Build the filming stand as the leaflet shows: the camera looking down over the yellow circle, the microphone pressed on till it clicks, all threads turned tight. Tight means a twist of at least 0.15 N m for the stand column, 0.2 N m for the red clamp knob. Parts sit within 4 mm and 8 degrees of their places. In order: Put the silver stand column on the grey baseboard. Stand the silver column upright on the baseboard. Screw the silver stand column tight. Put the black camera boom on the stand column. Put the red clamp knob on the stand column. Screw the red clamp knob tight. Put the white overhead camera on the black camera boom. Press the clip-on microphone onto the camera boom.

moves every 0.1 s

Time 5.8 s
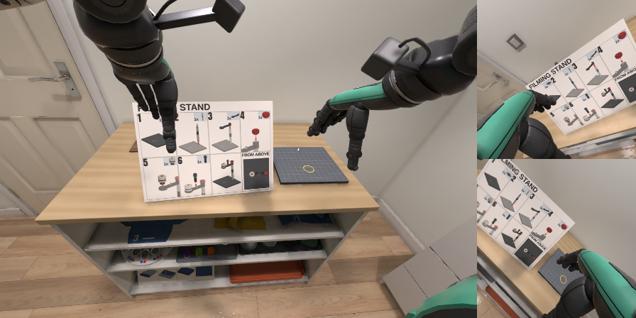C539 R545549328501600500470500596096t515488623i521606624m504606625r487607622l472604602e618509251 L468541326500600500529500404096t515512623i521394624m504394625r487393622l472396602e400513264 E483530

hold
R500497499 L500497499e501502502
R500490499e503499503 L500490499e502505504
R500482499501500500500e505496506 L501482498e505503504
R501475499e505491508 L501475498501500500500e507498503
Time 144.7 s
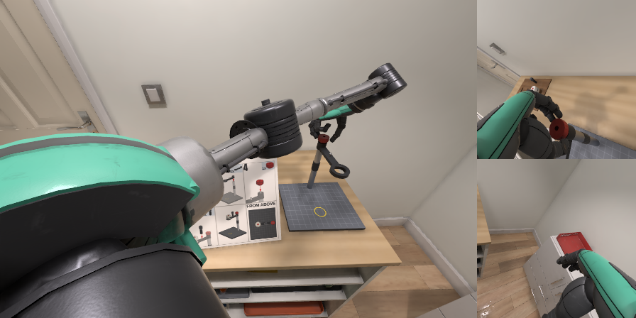C538 R614551230500600500578500562096t515488623i521606624m504606625r487607622l472604602e580529134 L568580386501600500575499434036t515479624i524428625m506428626r490459566l479461559e511541330 E552536

hold
L499500500
hold
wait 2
L499500499
hold
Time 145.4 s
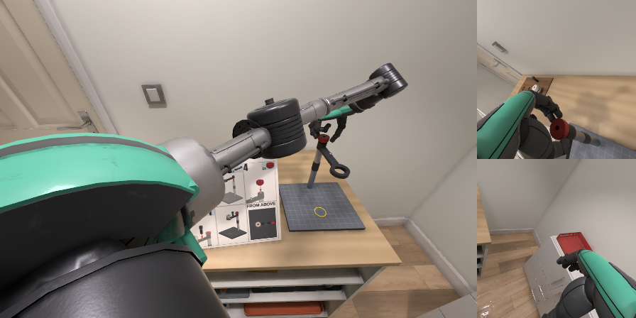C538 R614551230500600500578500562096t515488623i521606624m504606625r487607622l472604602e580529134 L568580386500600500576500435036t515479624i524428625m506428626r490459566l479461559e512540329 E552536

hold
hold
L500500500500501500500t500499500i500501500m500502500
Lt500495500i500505500m500506500
L500500500500502500500t500495500
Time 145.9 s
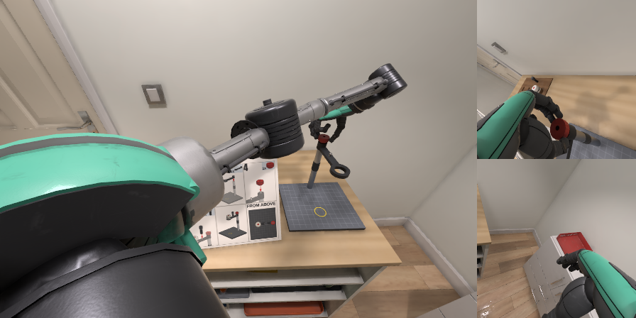C538 R614551230500600500578500562096t515488623i521606624m504606625r487607622l472604602e580529134 L568581386500600500576500435032t515477625i524430625m506430626r490459566l479461559e512541329 E552536

L500500500500503500500t500495500i500505500m500506500
L500500500500504500500t500497499i500501500m500503499
L500500500500506500500t501490498i499504499m500505498r500500498l500500499
L500500500500516500500t501483495i499507498m500508496r500500497l501500497e477507517
Re499497500 L500500500500529500500t501481494i499509497m500509496
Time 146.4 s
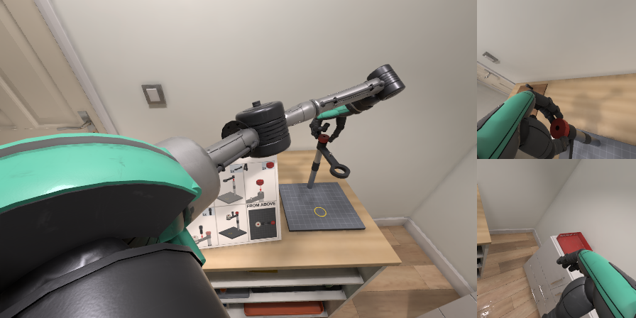C538 R614551230500600500578500562096t515488623i521606624m504606625r487607622l472604602e580529134 L567581386500600500563500423027t516474624i524433625m506432625r490459564l479461557e507543333 E552536

L500500501500542500500t501481494i499510497m500511496r500500497l501499497
L500499501499551499500t500482495i499509498r500500497
L500499501499555499500t501481495l500500498
L500499501499556499500m500510497r500500497l500500498e448503518
L500499501500556500500
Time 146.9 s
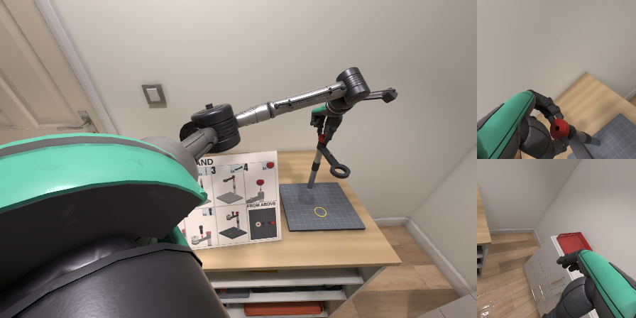C538 R614551230500600500578500562096t515488623i521606624m504606625r487607622l472604602e580528134 L568581386499600499489499401026t515475624i524434625m506433625r490460560l479460554e482548345 E552536

L500500500500557499500m500509497r500499497l500499498
L500500501499557499500
L500500501499557499500
L500500501499556499500r499499499l500499498
L500500501499556499500
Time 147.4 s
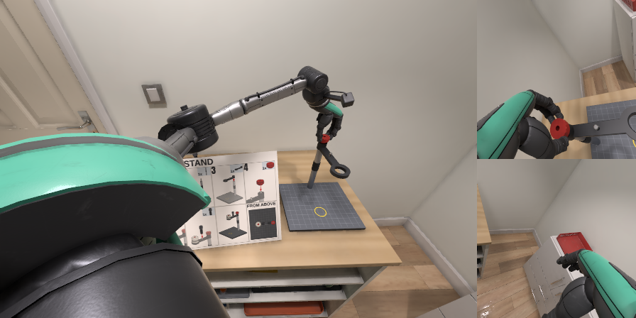C538 R614551230500600500578500562096t515488623i521606624m504606625r487607622l472604602e580528134 L567581386498600500407499463026t516474624i524434625m506433625r490458557l478459551e468548347 E552536

L500500501499556499500
L501500501499555499500t499481495r500499499
L501500501499549499500
L501500500499539499500
L501499500499523500500
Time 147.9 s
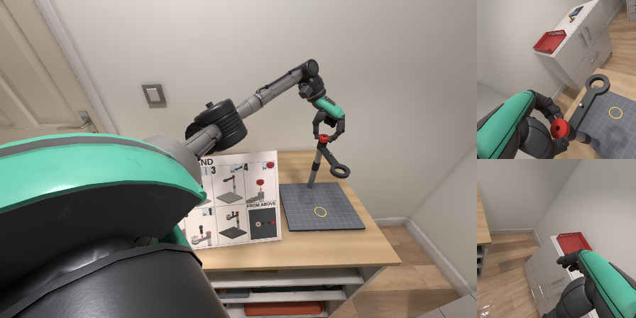C538 R614551230501600500578500562096t515488623i521606624m504606625r487607622l472604602e580528134 L567581386500600501407499538026t516475624i524434625m506433625r490457556l478458551e485546344 E552536

hold
hold
hold
L500500500500502500500t499490498i499504499m500504499
Lt500501500i500501500m500501500
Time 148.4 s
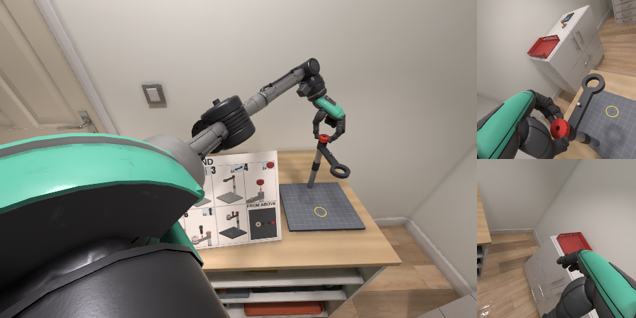C538 R614551230500600500578500562096t515488623i521606624m504606625r487607622l472604602e580528134 L567581386499600500412499547027t516475625i524433625m506433626r490457556l478458551e489544343 E552536

L501500501500490500500i500499500m500499500
L500500501500473500500t500501500i500498500m500498500e462512511
Re500500500 L499500501501458500500t500501500i500497500m500497500
L498501499501449500500t500501500i500497500m500497500
L500500499500445499500t500502500i500497500m500497500
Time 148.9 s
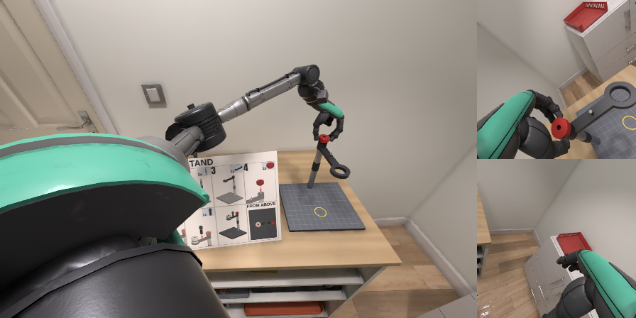C538 R614551230501600500578500562096t515488623i521606624m504606625r487607622l472604602e580528134 L567581386499600501401499488034t516478625i524429626m506430626r490457556l478458551e473548346 E552536

L501500498500444499500m500497500r500500501l500500501e481507501
L502499499500444499500t500501500r500500503l500501503
L501500500501442500500t499500500r500501503
L500499501501441500500r500503504l501502505
L500500500501441500500r500502504l500500503
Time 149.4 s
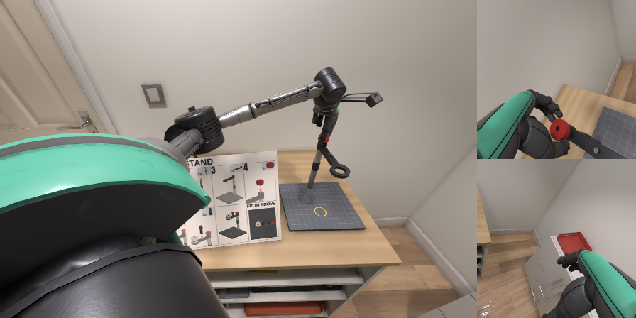C538 R614551230500600500578500562096t515488623i521606624m504606625r487607622l472604602e580528134 L567581386500600500456500410037t515479625i524428626m506427626r490460561l478460555e472549346 E552536

L501499500501441500500i499500500l500500503e545495491
L501499499500441501500r500500502l500500502
L500499499500441502500t500499500r500500502
L500500499500442502500r500500502l500500501
L500500498500449502500r500500502l500500501
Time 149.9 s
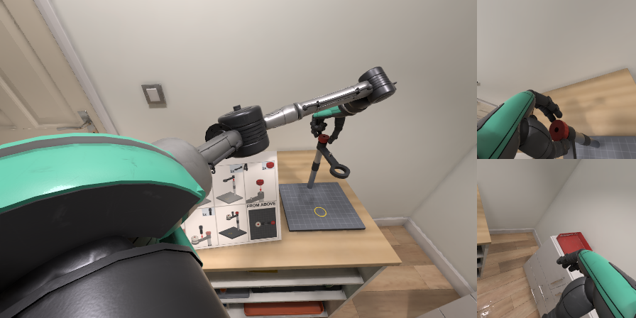C538 R614551230501600500578500562096t515488623i521606624m504606625r487607622l472604602e580528134 L568581387501600500544500410036t515479625i523428626m506427626r490460564l478460558e497547339 E552536

L500499498500458501500r500500502
L499500497499473501500
L498499498500487501500l501501501
L498500499
hold
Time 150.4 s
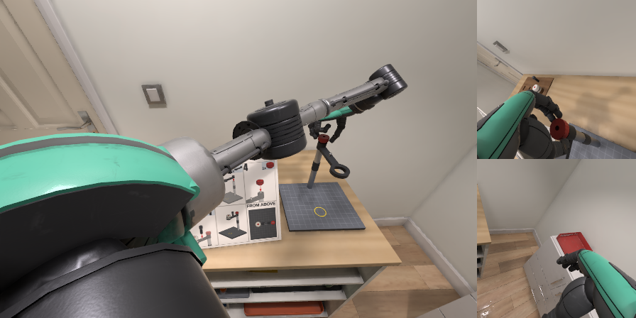C538 R614551230500600500578500562096t515488623i521606624m504606625r487607622l472604602e580528134 L567581386500600501577500436036t515479625i523428626m506427626r490460566l479461559e512541329 E552536

hold
L500500499499501500500t500495500i500504500m500505500
L500499499499502500500t500494500i500505500m500506500
L500499500500503500500t500494500i500506500m500506500
L500500500500503500500t500498499i500501499m500502499
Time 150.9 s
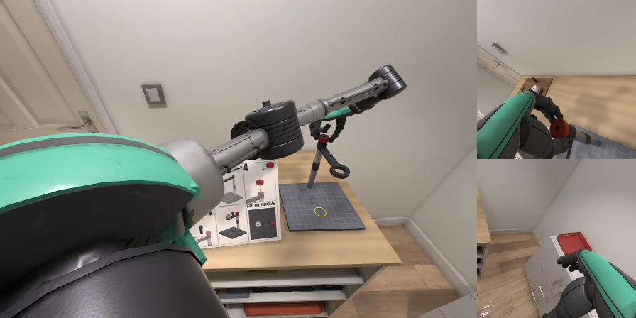C538 R614551230500600500578500562096t515488623i521606624m504606625r487607622l472604602e580528134 L567581386500600500576500435029t515476625i524432626m506431626r490460566l479461559e511541329 E552536

L500500500500504500500t500491498i500504499m500504498r500500499
L500500500500506500500t501484496i499507498m500507497r500500497l500500498
L500499500500516500500t501480495i499510498m500510497l501500497e477507517
L500499500500529500500r500500497
L500499501500542499500t501481494r500500497l501499497
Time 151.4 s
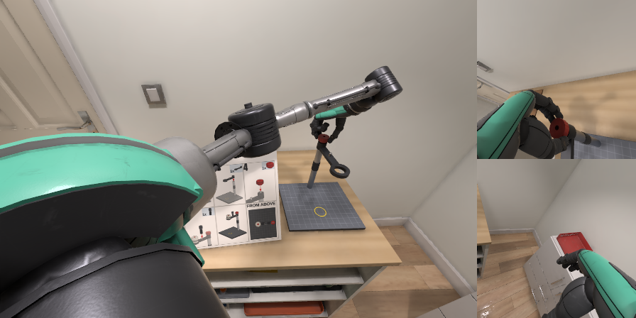C538 R614551230500600500578500562096t515488623i521606624m504606625r487607622l472604602e580529134 L567581386499600500559501419027t516474625i524433625m506432626r490460563l479461557e503545336 E552536

L500499501499551499500m500510496r500500497
L499499501499555499500r500500497l500500498e444507523
L500499500499557499500r500500497l500500498
L500499500499557499500
L500499500499557499500r500499498l500499498
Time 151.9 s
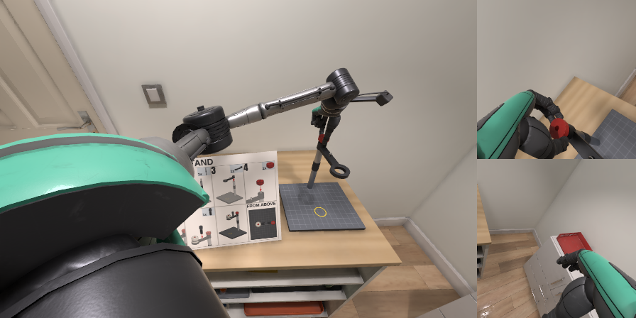C538 R614551230500600500578500562096t515488623i521606624m504606625r487607622l472604602e580529134 L568581386500600499469499405027t516474624i524433625m506433625r490460559l479460553e477549346 E552536

L500499500499557499500e467499505
L500499500499556499500
L500499501499555498500r499499499l500499499
L500499501499555498500
L500499500499555499500
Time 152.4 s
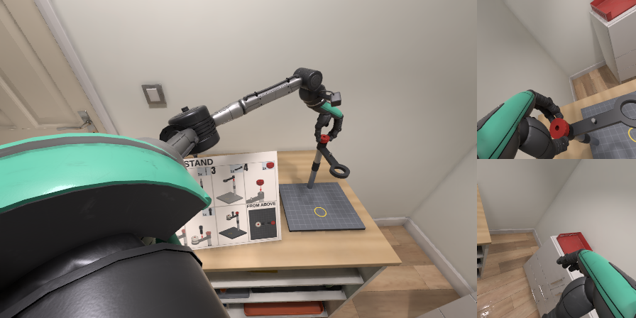C538 R614551230500600500578500562096t515488623i521606624m504606625r487607622l472604602e580529134 L567581386499600499404499471027t516474624i524433625m506433625r490459557l478459551e469549347 E552536

L501499500499555499500m499509497r500498499
L501499500499549499500
L501499500499540499500
L501499499499524499500
L501499499499510500500
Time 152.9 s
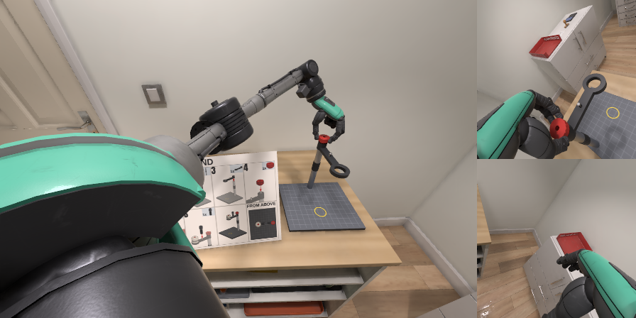C538 R614551230500600500578500562096t515488623i521606624m504606625r487607622l472604602e580529134 L567581386500600499411501545027t517475624i524433625m506433625r490457556l478458551e488545343 E552536

L500499499500502500500
hold
Lt499480494m500508497
hold
L501499500500501500500t499489498i499505499m500504499
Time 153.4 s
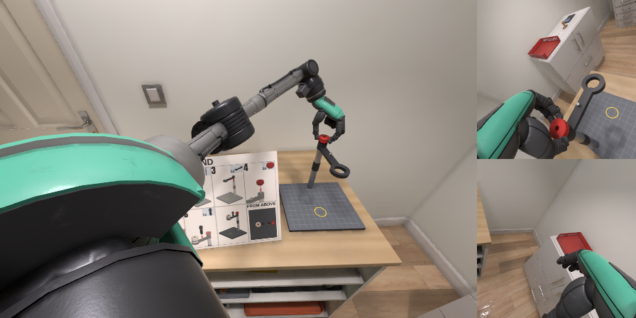C538 R614551230500600500578500562096t515488623i521606624m504606625r487607622l472604602e580529134 L567581386500600499411500546027t516475624i524433625m506433625r490457556l478458551e489544343 E552536

L501499500500503500500t500499500i500501500m500501500
L501499500500498500500t501501500i500499500m500499500
L501499500501483501500t500501500i500498500m500498500
L500500500502466501500t500500499i500497500m500497500e453515513
Re499497500 L499500500502454501500t500501500i500497500m500497500
